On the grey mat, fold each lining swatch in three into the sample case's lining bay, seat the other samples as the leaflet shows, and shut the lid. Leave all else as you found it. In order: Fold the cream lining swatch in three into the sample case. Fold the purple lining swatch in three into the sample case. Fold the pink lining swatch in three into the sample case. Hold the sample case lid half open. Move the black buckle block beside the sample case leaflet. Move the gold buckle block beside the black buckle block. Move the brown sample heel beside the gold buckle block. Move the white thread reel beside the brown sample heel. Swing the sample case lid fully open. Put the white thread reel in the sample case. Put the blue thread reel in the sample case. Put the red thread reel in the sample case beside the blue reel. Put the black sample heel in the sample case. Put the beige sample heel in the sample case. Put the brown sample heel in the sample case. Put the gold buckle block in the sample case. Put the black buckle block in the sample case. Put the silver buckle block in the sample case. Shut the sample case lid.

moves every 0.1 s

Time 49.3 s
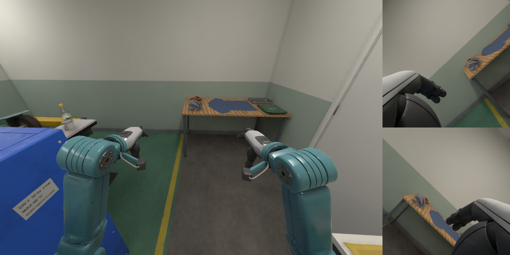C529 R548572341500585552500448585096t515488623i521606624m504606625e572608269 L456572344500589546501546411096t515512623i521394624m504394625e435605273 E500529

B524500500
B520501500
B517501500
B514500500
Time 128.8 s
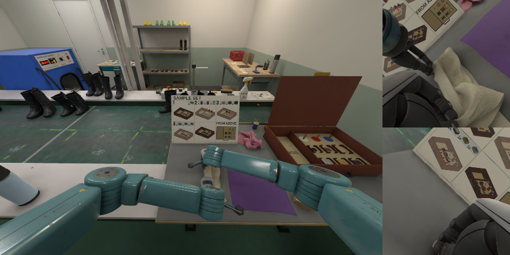C537 R518638352500600500500500600000t512552619i521546622m504559627e582579292 L518638314500600500500500400000t516459622i521446624m504446623e445583293 E500537

L500504500
hold
R500500500
hold
Lt501489496
Rt504500500i500501500m501492496 Lt501491497i499508497
R500501500t504492504i500506502m500496498 Lt501492498i499507498m500500501
Rt503486505i500510503m500498498 Lt501493498i499506498
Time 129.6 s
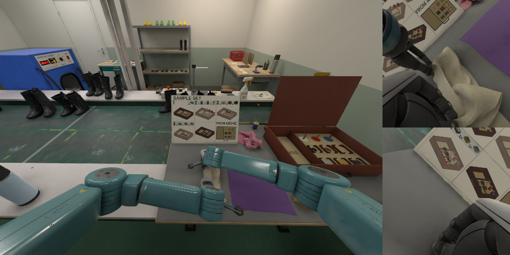C537 R518639352500600500500500600000t512551619i521547622m504559627e582579292 L518639314500600500500500400000t515459623i521445625m504446623e445583293 E500537

Rt503483505i500511503m500499498 L499501501t501494498
Rt505479505i500512503m501500498 Lt501497499i500503499m500499501
Rt506477505m501500498 Lt500503501i500499500m500496501
Rt503490502m500501500 Lt500507501i500496500m500495501
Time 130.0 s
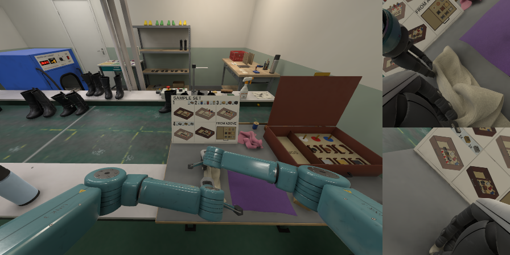C537 R518639352500600500500500600011t516533625i521558625m504559625e582579292 L518639314500600500500500400000t515460623i521445625m504444625e445583293 E500537

Rt500501500 Li500495501
Lt500505501
Rt499502499i500502499m500502500 Lt500504500i500496500m500497500
Ri500502500 Lt500503500
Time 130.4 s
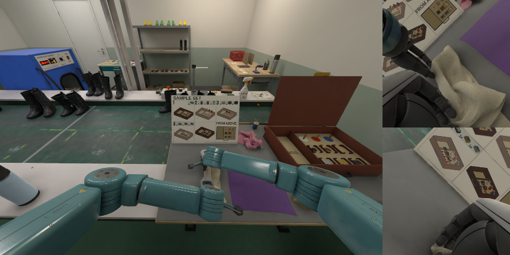C537 R518639352500600500500500600012t516533625i521560625m504560625e582579292 L518639314500600500500500400011t515466624i521440626m504440625e445583293 E500537

Lt500502500
hold
Rt500498500i500502500m500502500 Lt500503500i500498500m500497500
Li500498500
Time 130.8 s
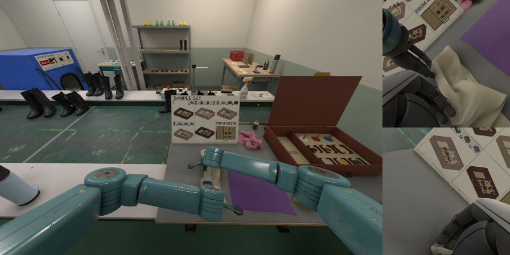C537 R518639352500600500500500600015t515532624i521562626m504562625e582579292 L518639314500600500500500400016t515469624i521438625m504438625e445583293 E500537

Rt500497500i500503499m500503500 L500500499t500503500i500497500m500497500
R500500501t500497500i500503500m500503500 Lt500503500i500497500m500497500
L500500499
R499500501
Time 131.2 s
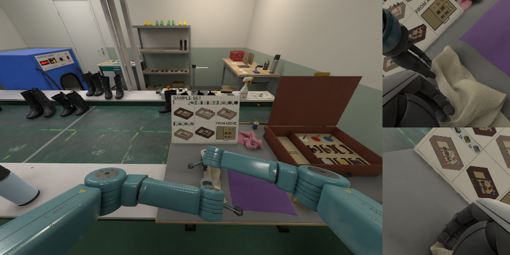C537 R518639352500600500500500600022t515528624i521565625m504565625e582579292 L518639314500600500500500400023t515472624i521434625m504434625e445583293 E500537

Rt500498500i500502500m500502500 Lt500503500i500497500m500498500
R500500501 L500500499m500498500
Rt500497500i500502500m500503500 L500500498t500503500i500497500m500497500
R500500502t500497500i500502500 L500500498t501503500i500497500m500497500
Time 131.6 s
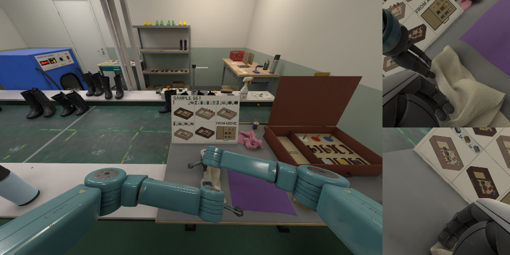C537 R518639352500600500500500600026t515527624i521567625m504567625e582579292 L518639313500600500500500400028t515475624i521431625m504432625e445583293 E500537

R500500502t500497500i500503500m500503500 L500500498t501503500i500497500m500497500
R500500502t500497500i500503500m500503500 L500500498t500504500i500497500m500497500
R500500502t500497500i500503500 L500500497i500497500m500497500
R500500502t500497500i500503500m500503500 L500500497t500504500i500496500m500496500
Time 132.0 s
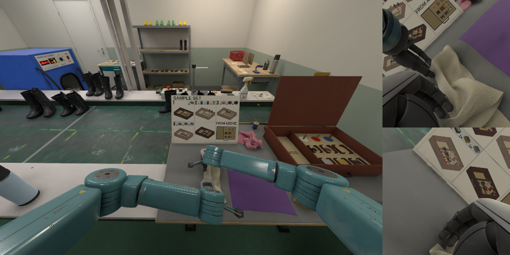C537 R518639353500600500500500600033t515523624i521571625m504571625e581579292 L518639312500600500500500400036t515479624i521428625m504428625e445583293 E500537

R500500503t500497500 L500501497
R500500503t500496500i500503500m500504500 L500501497t500504500i500496500m500496500
R500500503 L500500496
R500500503t501496500i500504500m500504500 L500500496t500504500i500496500m500496500
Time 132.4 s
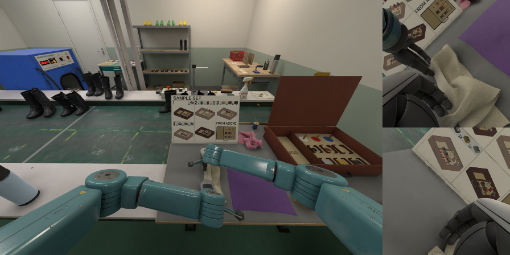C537 R518639354500600500500500600040t514519624i521574625m504575625e581579293 L518639311500600500500500400044t515482624i521423625m504423625e445584292 E500537

R500500503m500502500 L500500497
L501500498
hold
L500500500
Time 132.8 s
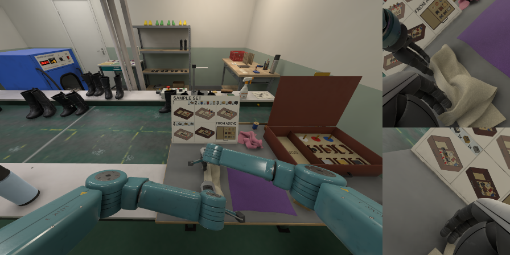C537 R518639355500600500500500600045t515517624i521577625m504577625e580579293 L518639310500600500500500400049t515485624i521421625m504421625e445584292 E500537

hold
L500499500
R500497500e501495502 L499497500
R499494500 L497494500
R498492501 L496492499e497494504
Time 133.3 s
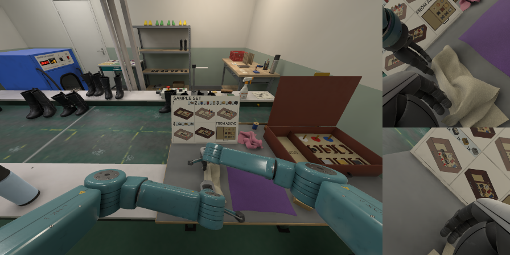C537 R517637355500600500500500600045t515517624i521577625m504577625e580578294 L517637310500600500500500400049t515485624i521421625m504421625e444584292 E500537

R498491501 L495490499
R498489501 L495489499
R498489501 L495489499
R498489501 L496490499
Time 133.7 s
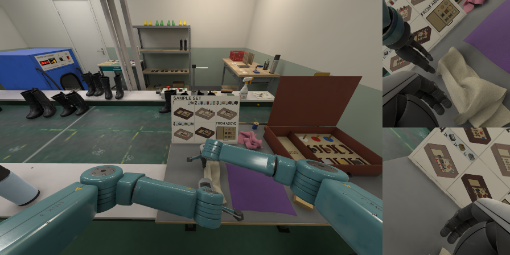C537 R516633356500600500500500600045t515517624i521577625m504577625e580576295 L515633309500600500500500400049t515485624i521421625m504421625e442582294 E500537

R499490501 L496490499
R499491500 L496491499
R499493500 L497493500
R499496500 L499496500
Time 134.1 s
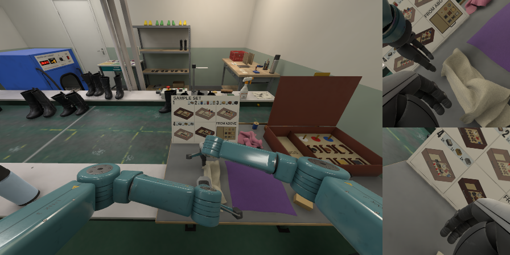C537 R516629356500600500500500600045t515517624i521577625m504577625e580574295 L513629309500600500500500400049t515485624i521421625m504421625e441580295 E500537

hold
hold
R501501502 L501500502t500499500i500502500m500502500
R502501505 L501500504t500495500m500501500
R502502506 L502501505t500498500m500502500
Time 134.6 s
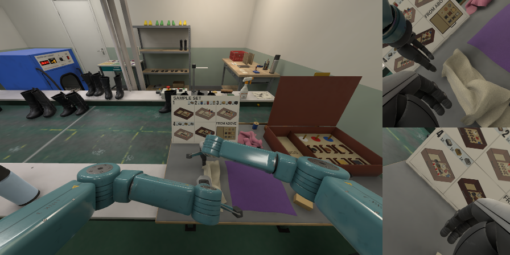C537 R516629357500600500500500600045t515517624i521577625m504577625e580574295 L514629310500600500500500400047t515484624i521422625m504422625e441580295 E500537

R502503506 L502501505t500498500
R502504506 L502502505t501493500i500505500m500503500
R503504507 L502502506t500496500i500504500m500504500
R503505506 L502503506i500504500m500505500
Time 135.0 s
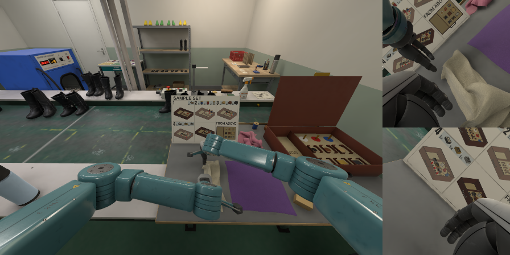C537 R517631360500600500500500600045t515517624i521577625m504577625e579574296 L515630312500600500500500400038t516478624i521426625m504425625e442580295 E500537

R502506505 L502504505t500498500i500504500m500505500
R502506504 L501505503i500504500m500505500
R501506503 L500505502t500497500i500504500m500505500
R501507502 L500505501t500497500i500504500m500505500
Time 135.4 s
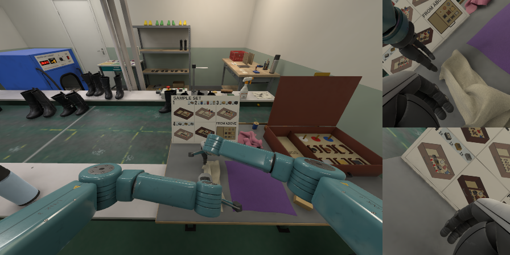C537 R518633361500600500500500600045t515517624i521577625m504577625e578575295 L515632314500600500500500400031t515476624i521430625m504431625e442581295 E500537

R500507500 L500506501i500504500
R500507500 L500508500t500497500
R500507500 L500509500t499500500i500501500e500501499
R500508500 L500510500t500495499i500503499m500502499e501501499
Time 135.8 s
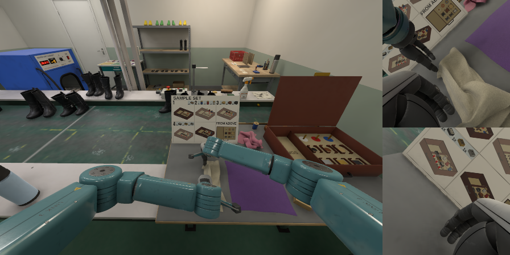C537 R518637361500600500500500600045t515517624i521577625m504577625e578577295 L515635314500600500500500400025t515474624i521434625m504434625e442582294 E500537

R500507500 L500510500t500499500i500501500m500501500e500502499
R500506500 L500509500t500498500i500501500
R500505500 L500507500t501492498i500505499m500502499
R500503500 L500504499t500500501i500500501m500499500
